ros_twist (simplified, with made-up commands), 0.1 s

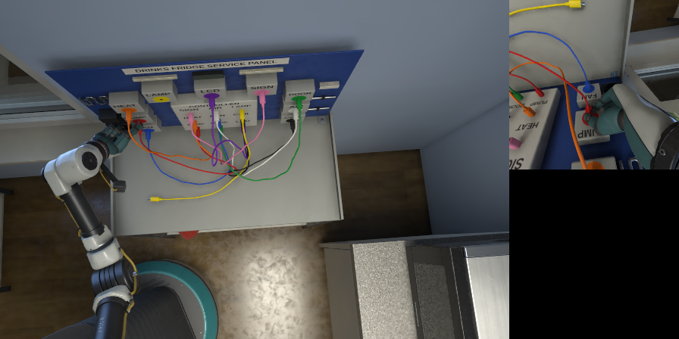R 563 -393 186, 47 -84 -27, 12 36 -92, 0, tips 25 42 122, 15 61 126, 7 45 62, -10 43 55, -22 42 51. Base. Camera 142 -557 1270, 16 -7 -98, -41 -91 0

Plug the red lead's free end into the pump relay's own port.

twist: {linear: {x: -0.013, y: 0.007, z: -0.010}, angular: {x: 0.00, y: 0.00, z: 0.00}}
gripper: {position: 0.000}
thumb: {thumb_x: 0.000, thumb_y: 0.000, thumb_z: 0.000}
index: {index_x: 0.000, index_y: 0.000, index_z: 0.000}
middle: {middle_x: 0.000, middle_y: 0.000, middle_z: 0.000}
ring: {ring_x: 0.000, ring_y: 0.000, ring_z: 0.000}
little: {little_x: 0.000, little_y: 0.000, little_z: 0.000}
cmd_vel: {linear: {x: 0.000, y: 0.000}, angular: {z: 0.00}}
